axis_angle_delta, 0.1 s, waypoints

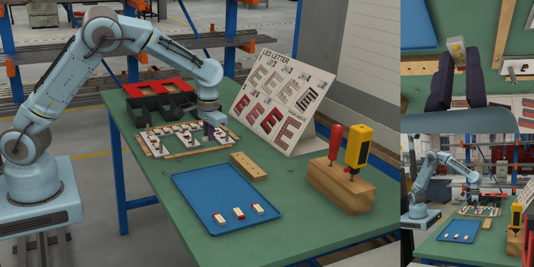R 585 -117 94, 1 0 -100, -16 99 0, 14. Base. Camera 124 -1144 622, 35 83 -42, 92 -39 1

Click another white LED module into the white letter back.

position: 0.1 5.2 -0.1; rotation: 0.00 0.00 1.00 21.0; gripper: 0.0
base: 0.0 0.0 0.0
